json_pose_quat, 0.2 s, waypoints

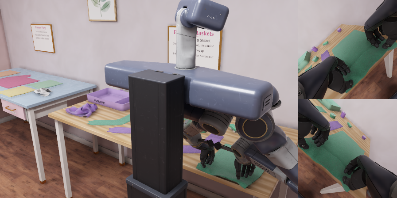R 350 -85 41, 1 4 -100, 98 19 2, 9, tips 16 37 123, 21 60 125, 4 63 124, -13 59 121, -28 60 109. L 347 73 39, 1 -4 -100, -99 15 -1, 22, tips 15 -28 124, 21 -65 125, 4 -65 125, -13 -66 122, -28 -67 109. Base. Camera -668 -458 751, 71 62 -32, 65 -76 -2
{"right": {"position": [0.350, -0.085, 0.041], "rotation": [0.007, -0.635, -0.772, -0.019], "gripper": 0.009, "thumb": [0.016, 0.037, 0.123], "index": [0.021, 0.060, 0.125], "middle": [0.004, 0.063, 0.124], "ring": [-0.013, 0.059, 0.121], "little": [-0.028, 0.060, 0.109]}, "left": {"position": [0.347, 0.073, 0.039], "rotation": [0.008, 0.650, -0.760, 0.016], "gripper": 0.022, "thumb": [0.015, -0.028, 0.124], "index": [0.021, -0.065, 0.125], "middle": [0.004, -0.065, 0.125], "ring": [-0.013, -0.066, 0.122], "little": [-0.028, -0.067, 0.109]}, "base": [0.000, 0.000, 0.000]}

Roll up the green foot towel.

{"right": {"position": [0.346, -0.085, 0.038], "rotation": [-0.004, -0.635, -0.772, -0.033], "gripper": 0.021, "thumb": [0.015, 0.028, 0.124], "index": [0.021, 0.066, 0.125], "middle": [0.004, 0.065, 0.125], "ring": [-0.013, 0.066, 0.121], "little": [-0.028, 0.068, 0.109]}, "left": {"position": [0.341, 0.073, 0.037], "rotation": [-0.006, 0.650, -0.760, 0.029], "ring": [-0.013, -0.065, 0.122]}}
